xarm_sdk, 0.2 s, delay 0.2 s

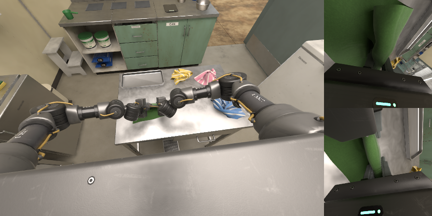R 523 -30 873, 62 20 -76, 78 -1 63, 18. L 525 42 872, 59 -32 -74, 78 -1 63, 19. Base. Head -7 60. Camera 116 -8 1536, 49 -6 -87, -12 -99 0
right.set_servo_cartesian([523.1, -29.7, 872.7, 140.5, -9.0, 96.9])
right.set_gripper_position(140)
left.set_servo_cartesian([524.6, 41.9, 872.1, 139.7, 14.0, 77.5])
left.set_gripper_position(149)
base.move(0.0, 0.0, 0.0)
head.move(-7.0, 60.2)

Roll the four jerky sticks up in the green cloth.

right.set_servo_cartesian([519.9, -28.3, 876.5, 128.9, -7.7, 98.6])
right.set_gripper_position(119)
left.set_servo_cartesian([522.2, 41.0, 876.1, 127.9, 11.2, 75.0])
left.set_gripper_position(128)
